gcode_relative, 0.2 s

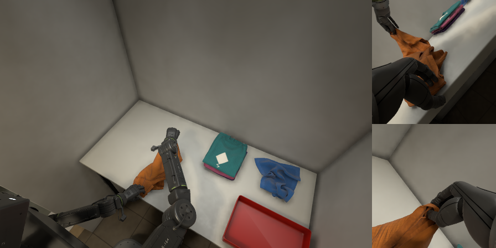R 704 45 183, 37 17 -92, 83 38 40, 0, tips 14 37 102, 18 49 106, 4 48 106, -11 41 102, -23 43 92. L 394 62 11, 30 -8 -95, -92 24 -31, 29, tips 13 -19 104, 17 -60 105, 3 -60 105, -11 -58 102, -23 -60 92. Base. Camera 202 -333 1069, 54 31 -78, 48 -88 -1

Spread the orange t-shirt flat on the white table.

T2 G91 G1 X-2.5 Y0.7 Z-1.0 A-0.1 B-0.3 C0.0 S25.0
T2 M100 (thumb) 0.1 -1.1 -0.1
T2 M100 (index) 0.0 3.5 0.0
T2 M100 (middle) 0.0 2.1 0.0
T2 M100 (ring) 0.0 2.3 0.0
T2 M100 (little) -0.1 1.3 0.0
